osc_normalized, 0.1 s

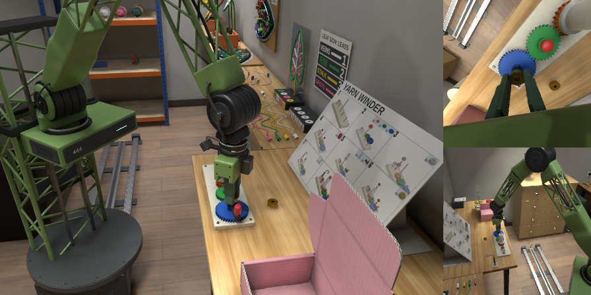R 798 -93 54, 0 0 -100, -13 99 0, 25. Base. Camera 1128 -697 580, -45 75 -48, 86 51 0

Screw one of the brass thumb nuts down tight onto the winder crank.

[-0.001, 0.001, 0.004, 0.000, 0.000, 0.006, 0.32, 0.000, 0.000, 0.000]
